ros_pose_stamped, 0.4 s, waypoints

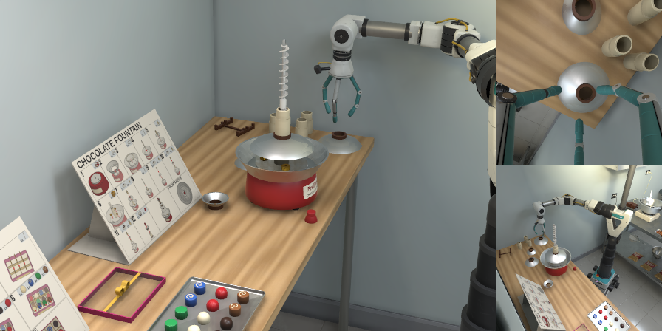R 404 -680 125, 1 -8 -100, -28 -96 8, 70, tips 0 -41 199, 35 20 200, -36 21 199. Base. Camera 596 1836 1078, 4 -91 -42, -100 -5 0
pose: {position: {x: 0.4036, y: -0.6798, z: 0.1245}, orientation: {x: 0.989, y: -0.139, z: 0.010, w: 0.041}}
gripper: {position: 0.0695}
thumb: {thumb_x: 0.0000, thumb_y: -0.0414, thumb_z: 0.1994}
index: {index_x: 0.0354, index_y: 0.0203, index_z: 0.1997}
middle: {middle_x: -0.0358, middle_y: 0.0206, middle_z: 0.1992}
base: {forward: 0.0000, left: 0.0000, turn_left: 0.000}

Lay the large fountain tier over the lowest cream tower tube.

pose: {position: {x: 0.3988, y: -0.6928, z: 0.1135}, orientation: {x: 0.990, y: -0.129, z: -0.007, w: 0.051}}
gripper: {position: 0.0699}
thumb: {thumb_x: 0.0000, thumb_y: -0.0408, thumb_z: 0.1995}
index: {index_x: 0.0357, index_y: 0.0205, index_z: 0.1997}
middle: {middle_x: -0.0361, middle_y: 0.0211, middle_z: 0.1992}
base: {forward: 0.0000, left: 0.0002, turn_left: 0.000}
